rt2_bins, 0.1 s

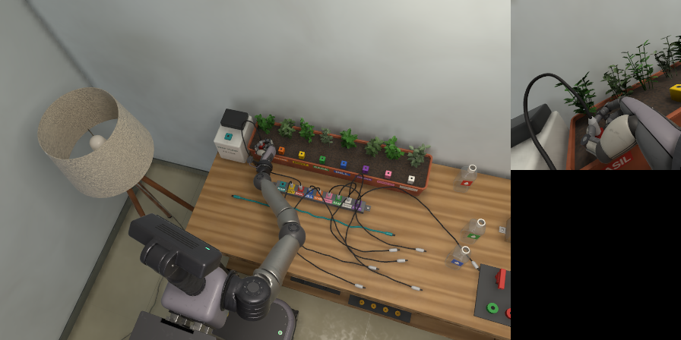R 703 68 928, 59 75 -29, 79 -62 0, 1, tips 18 30 89, 16 49 91, 5 38 52, -8 37 47. Base. Camera -80 -416 2460, 38 27 -89, 32 -94 -15

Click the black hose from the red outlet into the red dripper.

0 129 128 130 128 128 128 244 128 127 128 128 129 128 128 128 128 128 128 128 128 128 128
